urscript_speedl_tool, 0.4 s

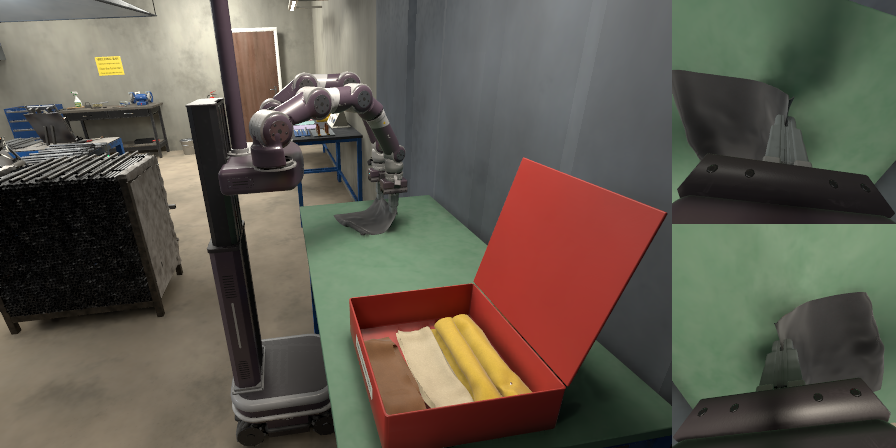R 202 551 1394, 0 100 0, -98 0 -20, 3. L 168 552 1559, -1 100 0, 98 1 20, 3. Base. Camera 631, -2 40 92, 100 4 0

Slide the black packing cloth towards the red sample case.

speedl(in_tool([-0.019, 0.081, -0.124, 0.00, 0.01, 0.04]), a=5) # right
rq_move(254) # right
speedl(in_tool([0.019, -0.071, -0.123, 0.00, 0.01, 0.03]), a=5) # left
rq_move(255) # left
set_base([0.000, 0.000, 0.000])
